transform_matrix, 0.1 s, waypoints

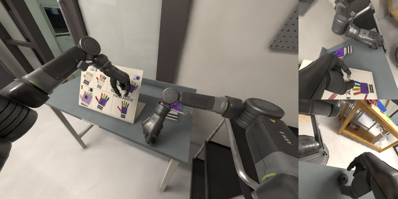R 388 -114 27, 0 0 -100, -50 86 0, 26, tips 15 18 125, 15 75 125, 6 43 74, -10 40 66, -22 39 60. L 560 3 182, 0 0 -100, 23 97 0, 5, tips 15 -32 125, 16 -62 126, 6 -44 74, -10 -40 66, -21 -40 60. Base. Head -14 32. Camera 143 -22 470, 76 -20 -62, -24 -97 3
right matrix: -0.864 -0.503 0.003 0.388 -0.503 0.864 -0.002 -0.114 -0.002 -0.003 -1.000 0.027; gripper: 0.026; thumb: 0.015 0.018 0.125; index: 0.015 0.075 0.125; middle: 0.006 0.043 0.074; ring: -0.010 0.040 0.066; little: -0.022 0.039 0.060
left matrix: -0.973 0.231 0.000 0.560 0.231 0.973 0.000 0.003 0.000 -0.001 -1.000 0.182; gripper: 0.005; thumb: 0.015 -0.032 0.125; index: 0.016 -0.062 0.126; middle: 0.006 -0.044 0.074; ring: -0.010 -0.040 0.066; little: -0.021 -0.040 0.060
base: 0.000 0.000 0.000
head: -0.240 0.551

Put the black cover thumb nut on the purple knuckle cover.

right matrix: -0.866 -0.500 0.003 0.389 -0.500 0.866 0.000 -0.115 -0.002 -0.002 -1.000 0.021; thumb: 0.015 0.019 0.125; index: 0.015 0.075 0.126; little: -0.021 0.040 0.059
left matrix: -0.973 0.232 -0.003 0.560 0.232 0.973 -0.006 0.003 0.001 -0.006 -1.000 0.182; thumb: 0.016 -0.032 0.125; index: 0.015 -0.062 0.126; middle: 0.006 -0.043 0.074; ring: -0.009 -0.040 0.066; little: -0.022 -0.040 0.060
head: -0.234 0.547
